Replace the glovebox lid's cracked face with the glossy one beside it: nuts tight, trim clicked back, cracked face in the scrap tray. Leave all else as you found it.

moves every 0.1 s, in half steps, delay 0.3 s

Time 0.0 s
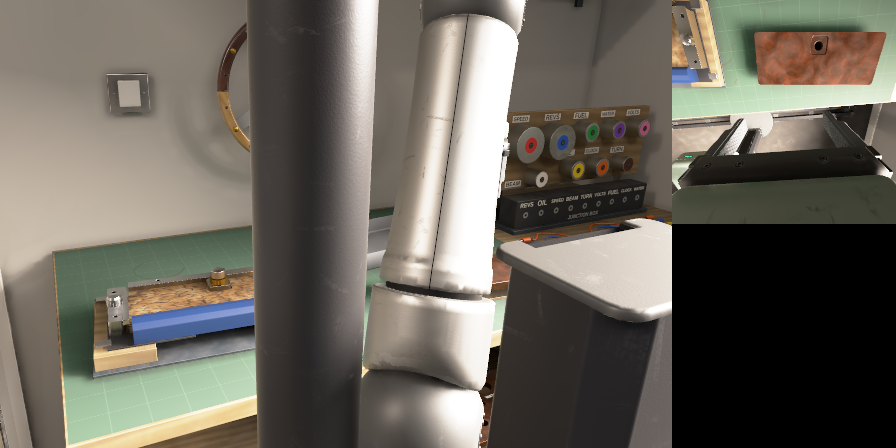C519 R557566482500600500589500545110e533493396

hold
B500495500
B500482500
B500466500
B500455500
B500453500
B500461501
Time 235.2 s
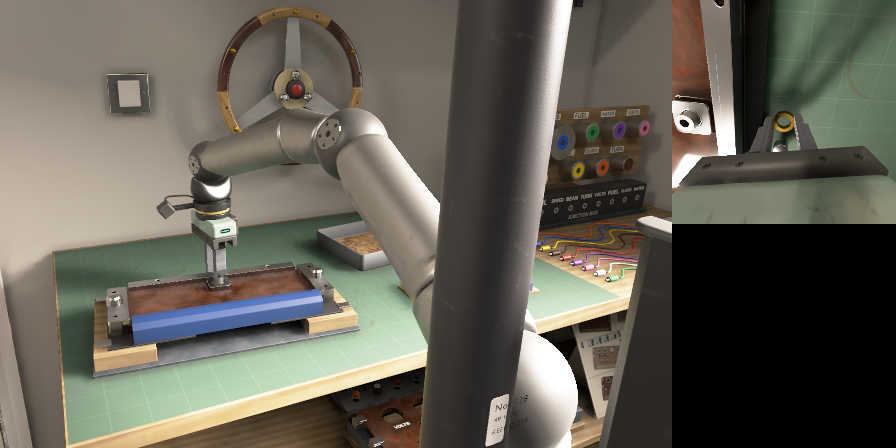C519 R445615507500600500437500578028e507536445

R520458429500400500500
R521476425500404500500
R517492436498414500500
R513504454498430500500
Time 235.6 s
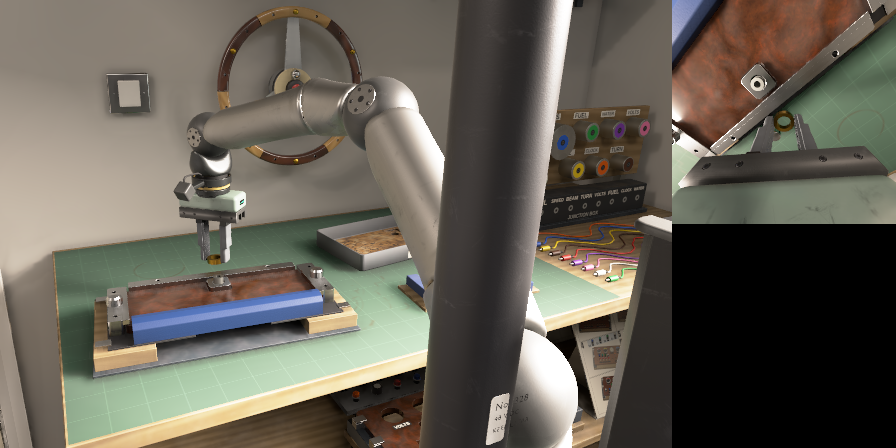C519 R448601496500600501401500515028e516526442

R506512475498460500500
R502512490500486500500
R500508498
hold
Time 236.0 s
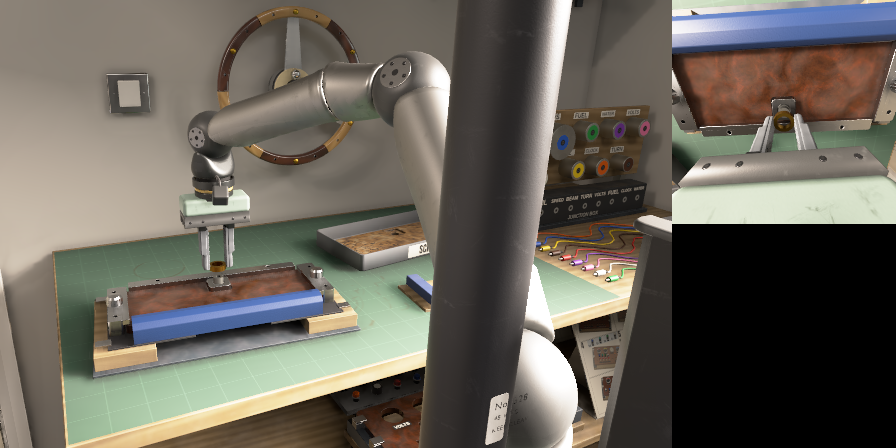C519 R451600484500600500410500457028e525518439

R500500500
hold
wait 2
R500504500
R500508500
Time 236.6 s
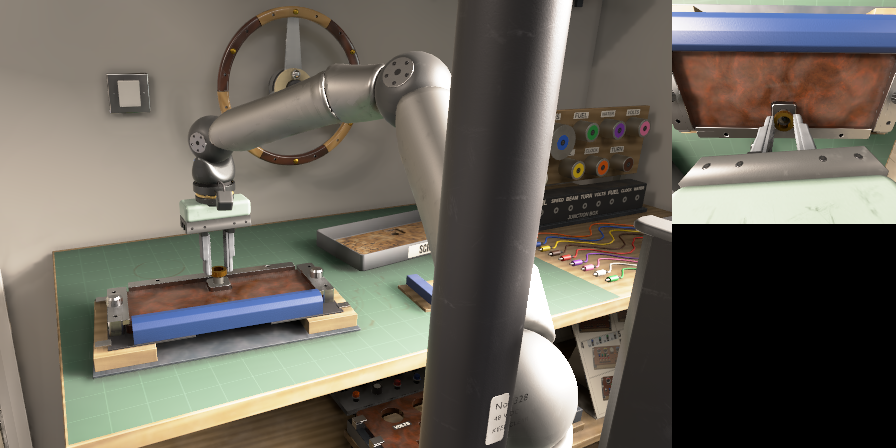C519 R451601483500600500411500455027e526517439

R500510502
R500510500
R500510500
R500506500500508500500
R500504500500550500500
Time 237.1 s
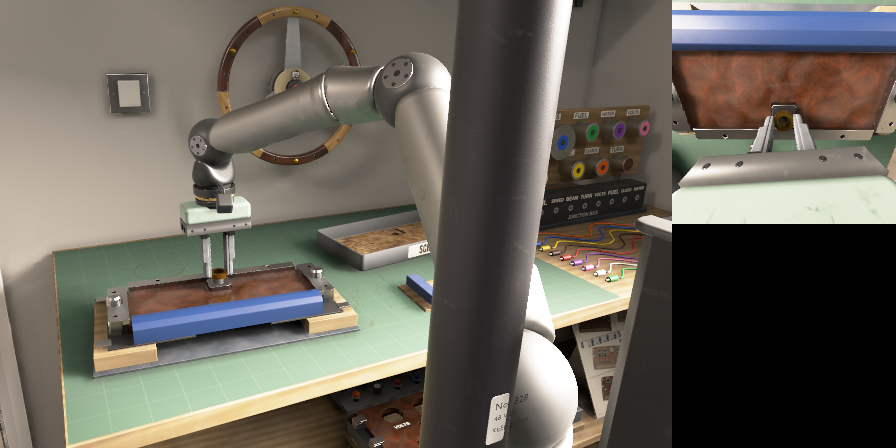C519 R451603483500600500411500455027e526518439

R500502500500594500500
R500502500500612500500
R500502500500616500500
R500502500500618500500
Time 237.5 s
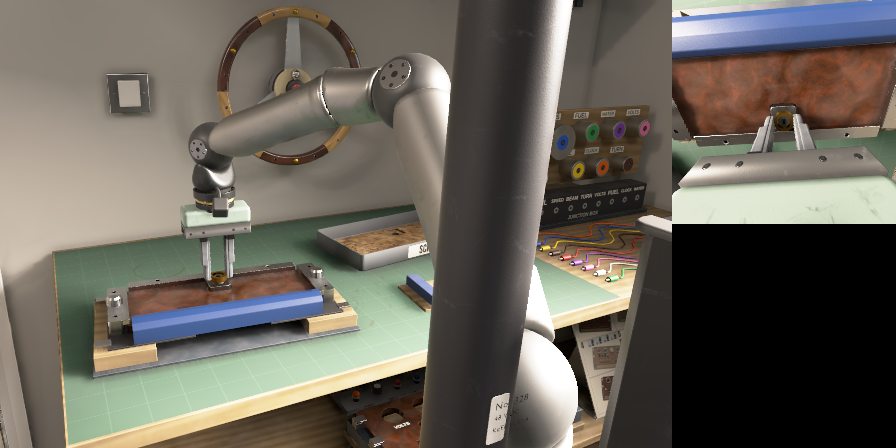C519 R451604483500600500405500470027e525518439

R500502500500616500500e480490481
R500502500500616500500
R500502500500618500500
R498502500500618500500
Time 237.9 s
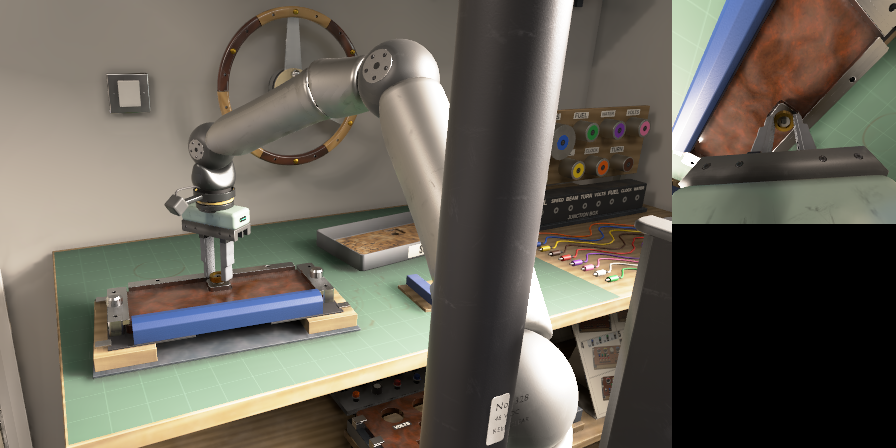C519 R451604483500600500416500554027e520513433

R498502500500616502500
R498502502500616502500
R500502502500616500500
R500502502500618500500
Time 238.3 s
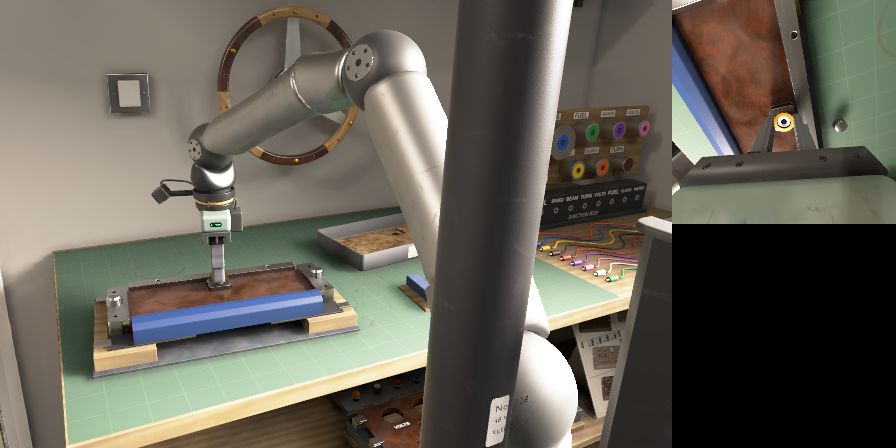C519 R451604483500600500490500599027e515511429

R500502502500618500500
R500502502500616500500
R500502502500616500500
R500502502500618500500
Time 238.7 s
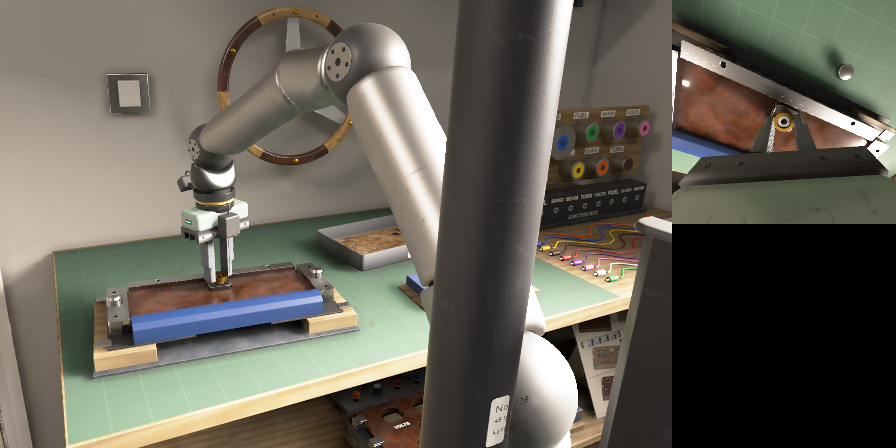C519 R451604483500600500571500570027e509510424

R500502502500618502500
R500502502500616500500
R500502502500616500500
R500502502500618500500e483500486
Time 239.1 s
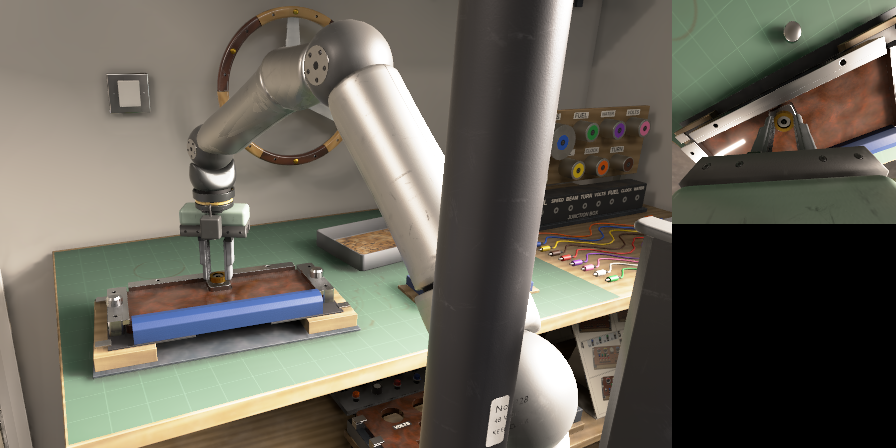C519 R451604483500600500599500488027e504509420

R500502502500618500500
R500502502500616500500
R500502502500608500500
R500502502500568500500
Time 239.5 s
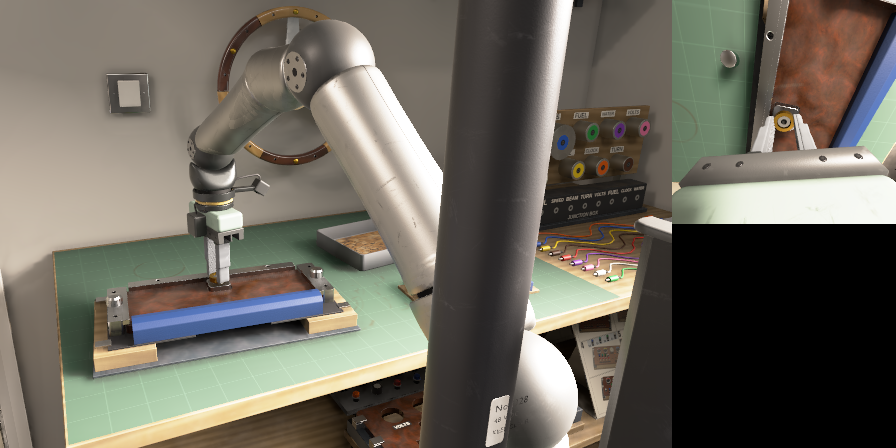C519 R451604483500600500553500415027e499509416

hold
hold
R500502500500500500500
hold
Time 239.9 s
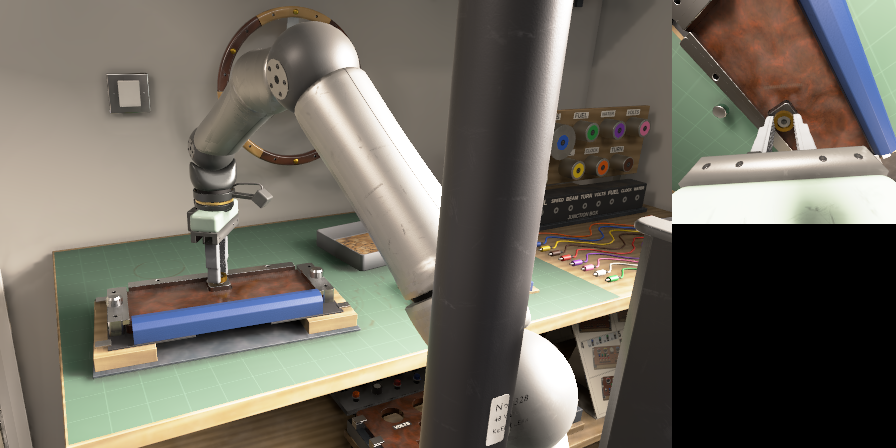C519 R451604483500600500482500402027e495510413

R500502500500498500510
hold
R500500500500488500500
R500500500500446500500
R500500500500404500500
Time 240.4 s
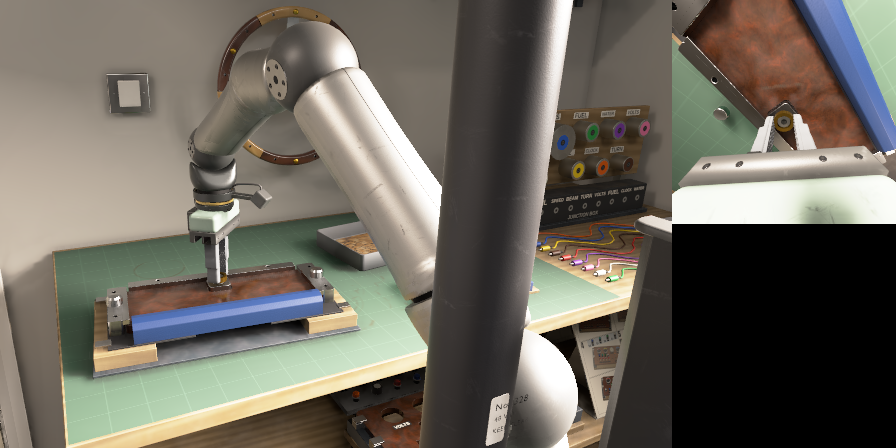C519 R451604483500600500481500402032e495510413

R500500500500388500500
R500498500502384500500
R500500500502382500500
R500500500500382500500
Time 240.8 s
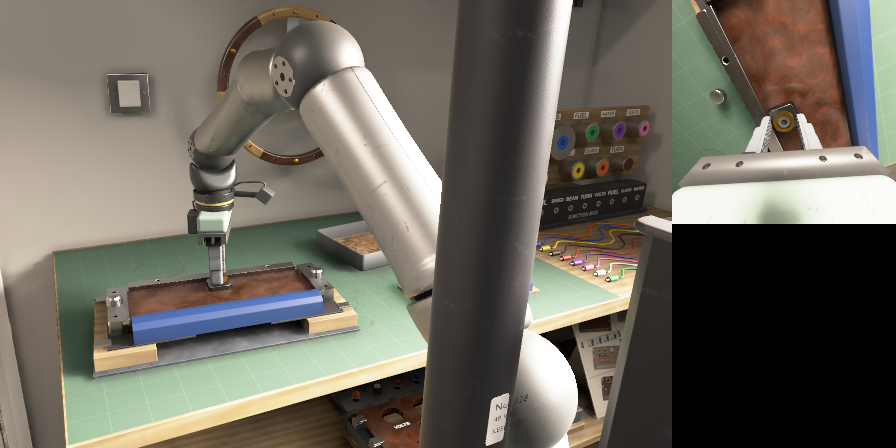C519 R451605483500600500520500402037e497510415

R500500500500384500500
R500500500500384500500
R500500500500382500500
R500500500500382498500
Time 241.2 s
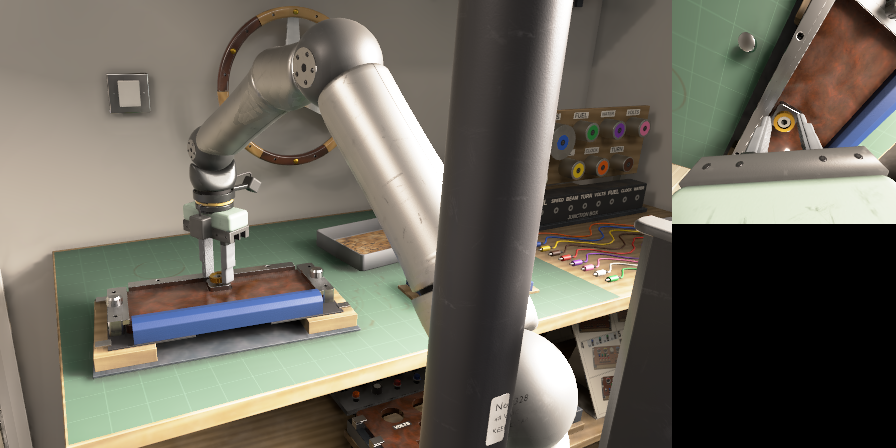C519 R451605483500600500589500455037e502509418

R502500500500384498500
R500500500500384500500
R500500502500384500500
R500500500500382500500
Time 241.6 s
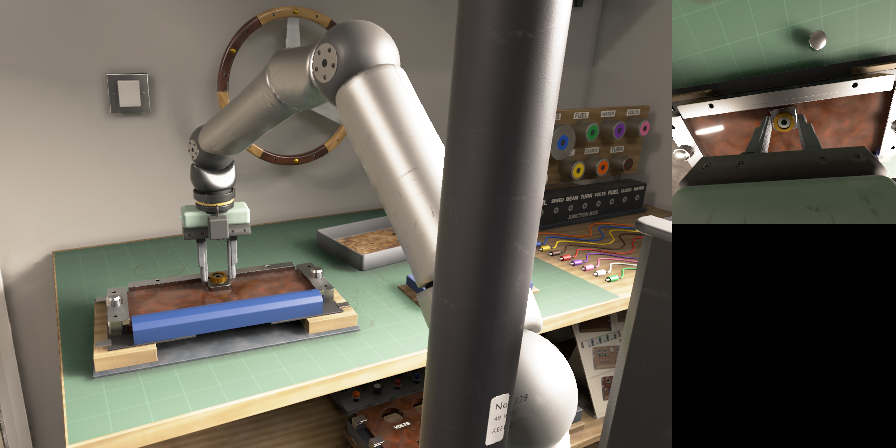C519 R451604483500600500591500541037e507509422

R500502500500382500500e529512527
R500500500500384500500
R500500500500384500500
R500500498500382500500
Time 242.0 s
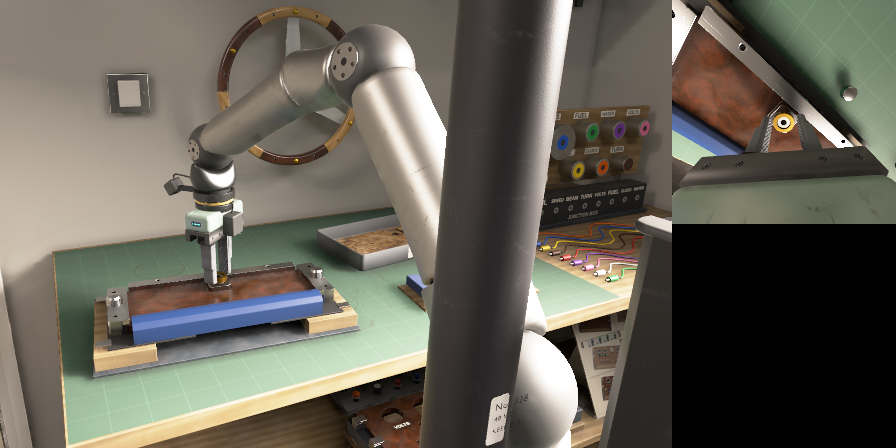C519 R451604483500600500524500597037e512510427

R500500500500382500500
R500500500500384500500
R500502500500384500500
R500500500500390500463
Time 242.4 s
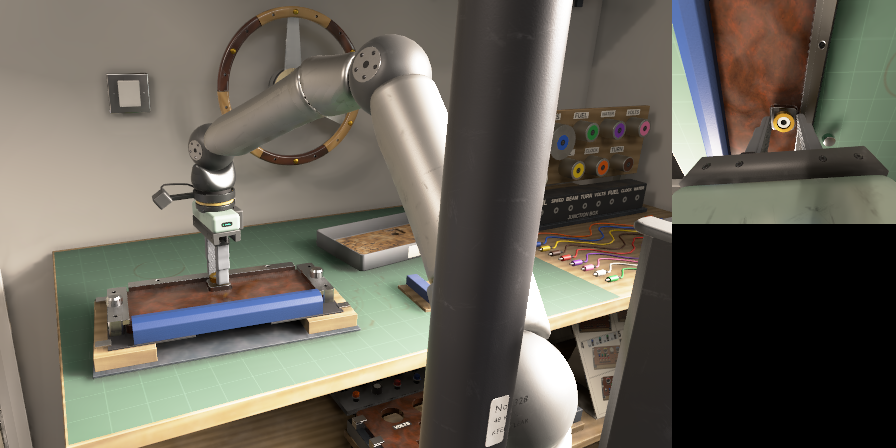C519 R451605483500600500439500580037e518513432

R500500500500434500500
R500500500500490500500
R500500500500550500500
R500500500500594500500
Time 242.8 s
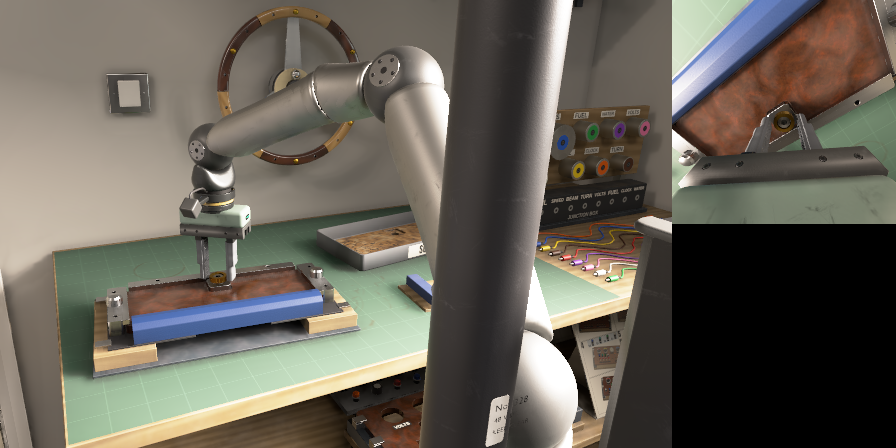C519 R451605483500600500400500505031e523516437

R500500500500614500500
R500500500500618500500
R500500500500618500500e480488481
R500500500500618500500
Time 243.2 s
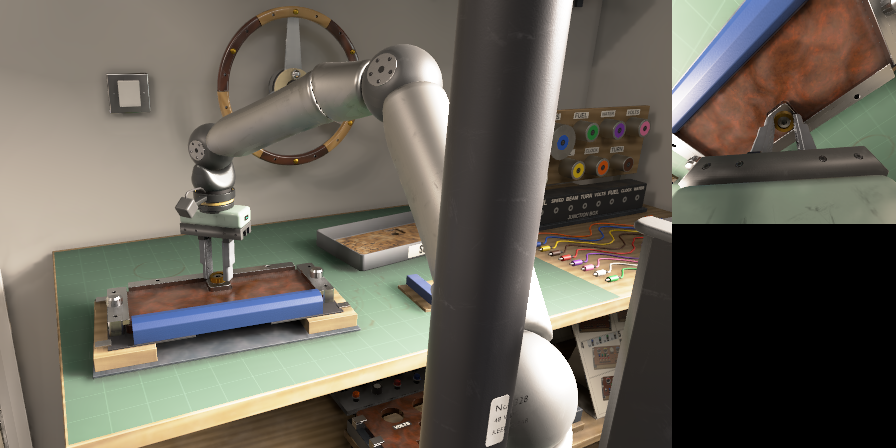C519 R451605483500600500405500533027e521515435

R500500500500616500500
R500500500500616500500
R500500500500618500500
R500500502500618500500
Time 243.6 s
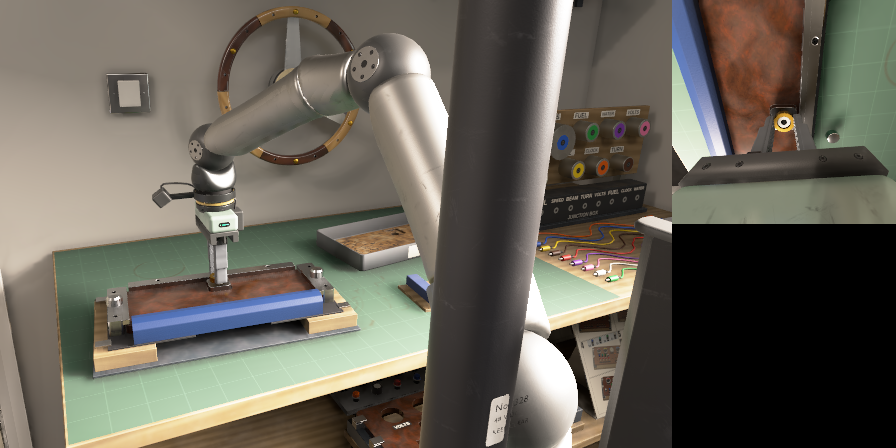C519 R451605483500600500467500594027e516512430

R500500502500616500500
R500500502500618500500
R500500502500618500500
R500500502500618500500
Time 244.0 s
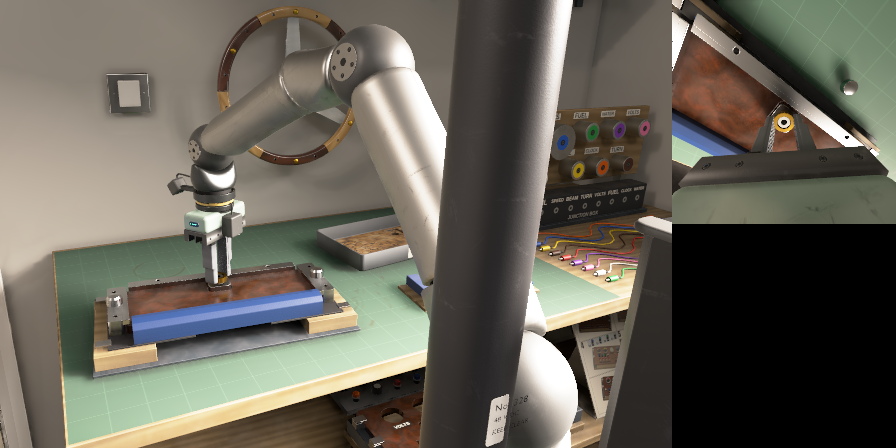C519 R451605483500600500553500585027e511510425

R500500502500616500500
R500500502500616500500
R500500502500618500500
R500500502500618500500
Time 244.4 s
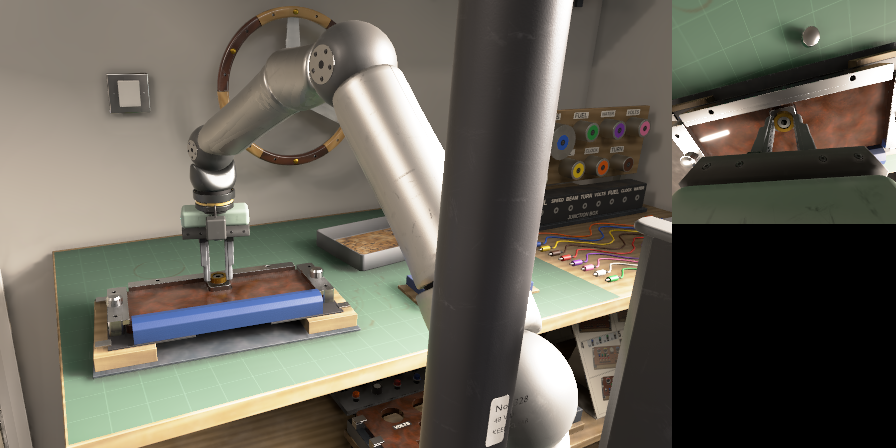C519 R451605483500600500599500511027e505509421

R500500502500616500500e483500486
R500500502500616500500
R500500502500618500500
R500500502500610500500
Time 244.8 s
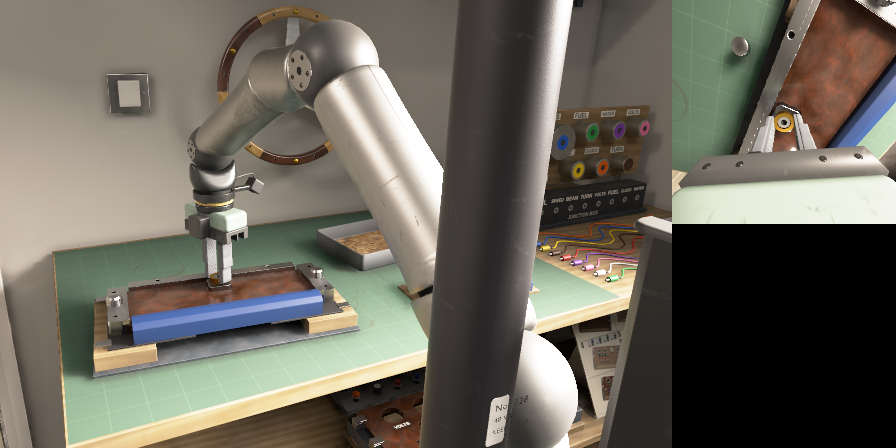C519 R451605483500600500570500429027e500509417

R500500502500568500500
hold
hold
hold
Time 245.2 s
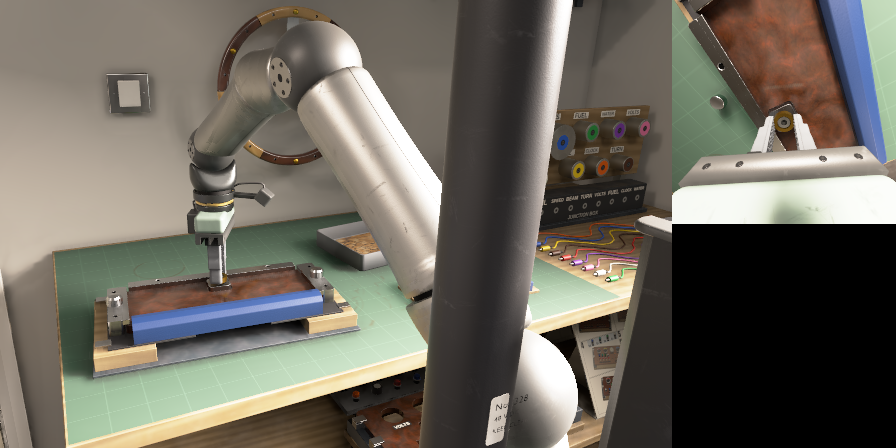C519 R451605483500600500491500400027e495510413

R500500500500500500500
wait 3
R500500500500496500510
R500500500500486500500
R500500500500448500500
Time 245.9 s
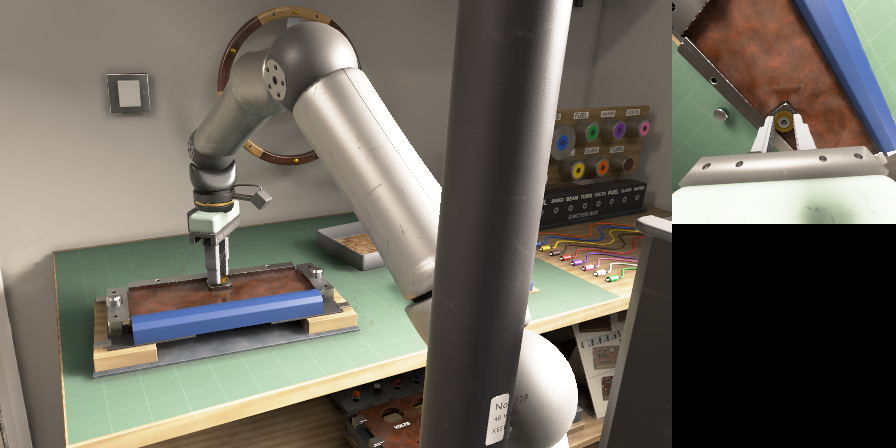C519 R451605483500600500480500402027e494510413

R500500500500406500500
R500500502500386500500
R500500500500382500500
R500500500500382500500
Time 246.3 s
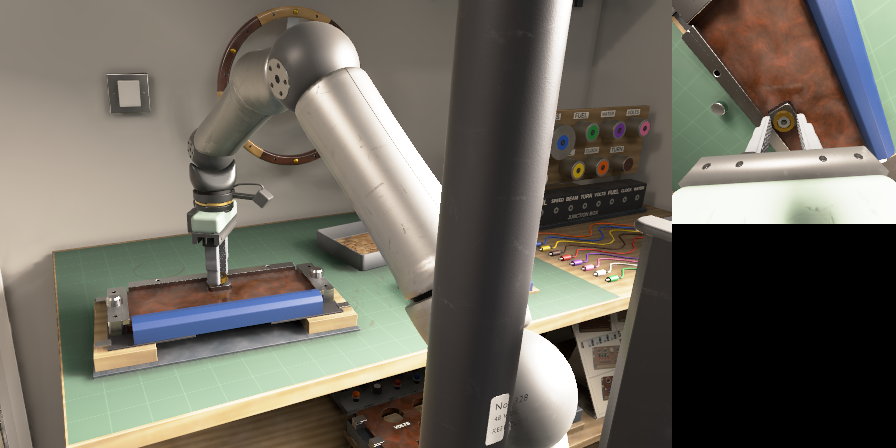C519 R451605483500600500499500400037e495510413

R500500500500388500500
R500500500500418500500
R500500500500446500500
R500500500500458500500
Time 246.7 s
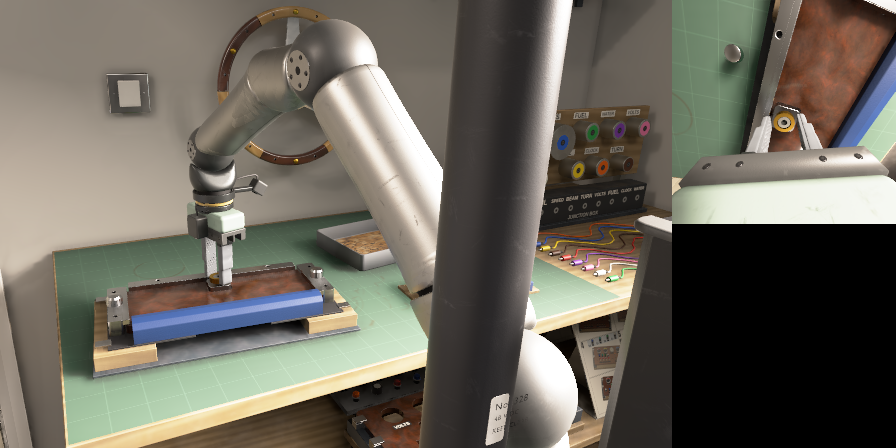C519 R451605483500600500577500436037e501509418

R500500500500462500500
R500500500500462500500
R500500500500462500500
R500500500500462500500
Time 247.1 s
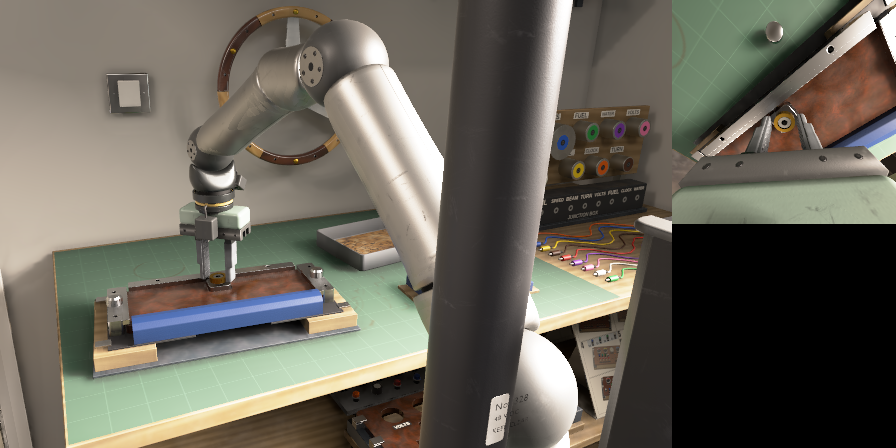C519 R451605483500600500598500481037e503509420

R500500500500462500500
R500500500500462500500
R500500500500462500500
R500500500500462500500
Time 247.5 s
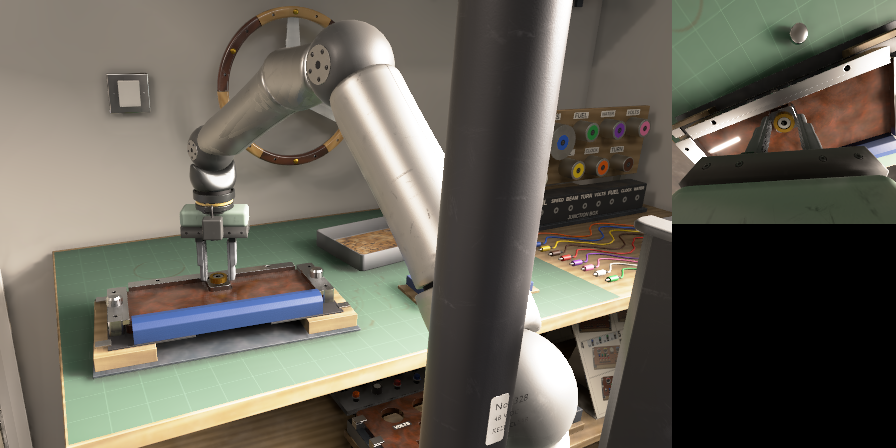C519 R451605483500600500599500511037e505509421

R500500500500462500500
R500500500500462500500
R500500500500462500500
R500500500500462500500
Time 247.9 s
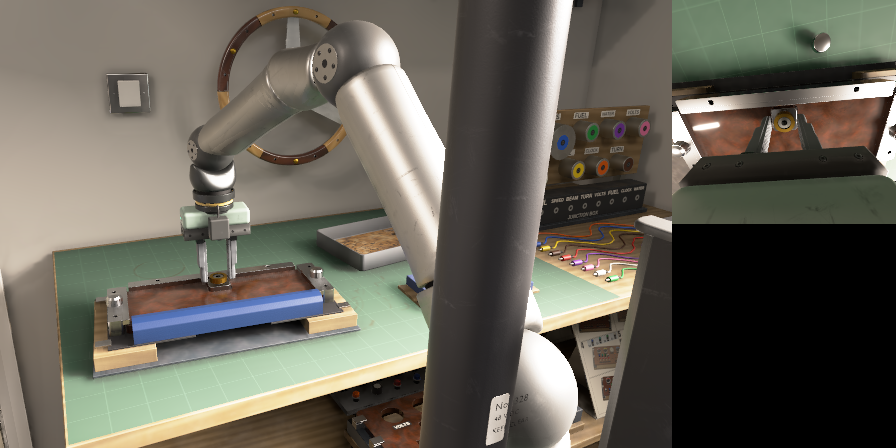C519 R451605483500600500592500540037e507509422

R500500500500462500500
R500500500500462500500
R500500500500456500500
R500500500500428500500
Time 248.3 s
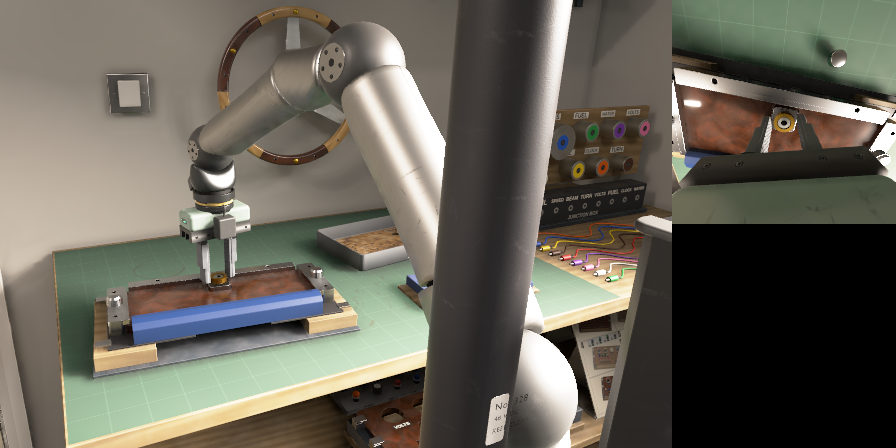C519 R451605483500600500576500565037e509509424

R500502500500404500500
R500500500500420500500
R500500500500446500500
R500500498500458500500
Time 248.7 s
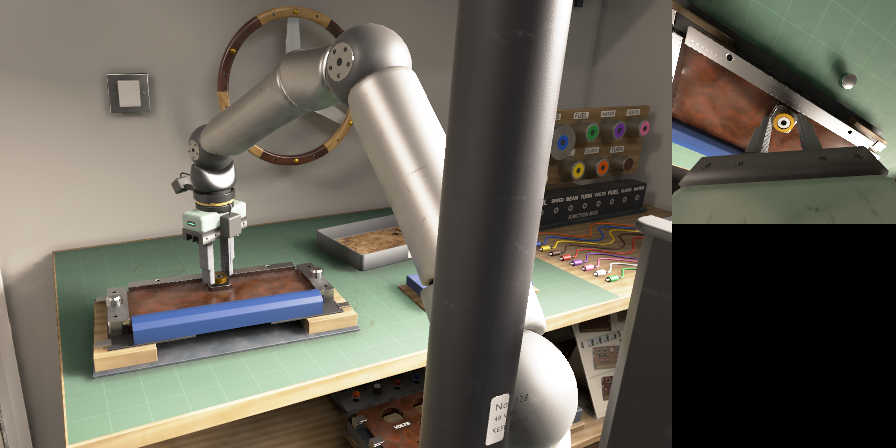C519 R451605483500600500544500590037e511510426

R502500500500462500500
R500500500500462500500
R498500500500456500500
R500500500500430500500e518510519
